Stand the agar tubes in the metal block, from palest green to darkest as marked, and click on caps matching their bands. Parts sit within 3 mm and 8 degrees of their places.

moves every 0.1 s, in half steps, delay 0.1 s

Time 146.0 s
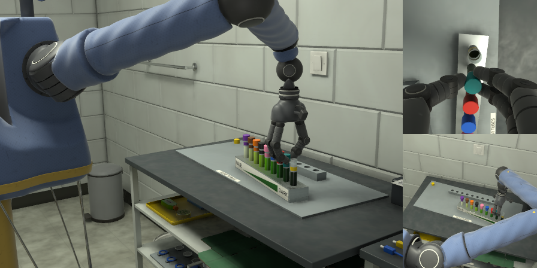C513 R564593605500600500406500465012t500484676i515515676m485521678e523480508

R496500500t500505498i500497499m500495498
R497496499t500499500i500501500m500501500
R498492501t500498500i500502500m500502500
R498490501t500497500i500503500m500503500
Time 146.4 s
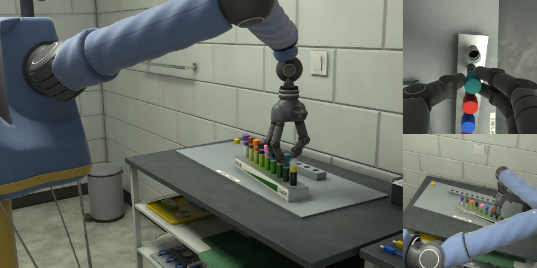C513 R564593605500600500406500465015t500482676i515516676m485523678e522480508

R496488502t500496500i500504500m500503500
R496484500t500486500i500514501m500511500
R496470500m500509500
R496458506m500505500
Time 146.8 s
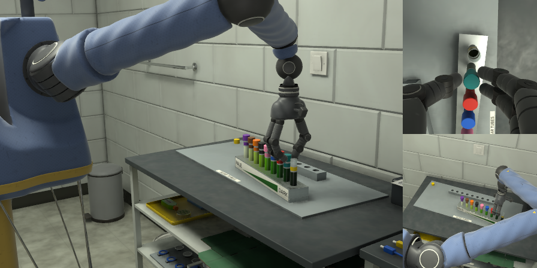C513 R564590605500600500406500465032t500473676i515524677m485530678e522479508

R492456533500502500500i500504501
R486462565500506500500m500499500e516468553
R482474592500506500500e524462578
R480484607500504500500
